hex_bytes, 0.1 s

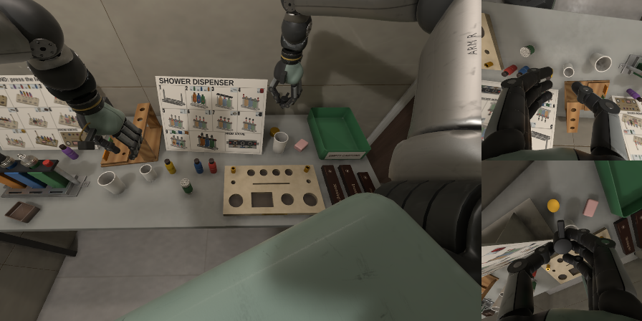R 155 441 570, 4 100 -1, 88 -4 -47, 19, tips 0 -18 144, 23 14 146, 0 18 147, -23 7 144. L -323 414 328, -1 100 0, -100 -1 -3, 30, tips 0 25 145, 23 -23 147, 0 -23 147, -23 -23 147. Base. Head -26 55. Camera 668, 0 82 57, 100 0 0

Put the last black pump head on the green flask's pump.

7187AB7B780A800841F8980080D7F48007F37F38007F37F3800800800802804800800800800C35800800800800800800800800800800800800800800800800800
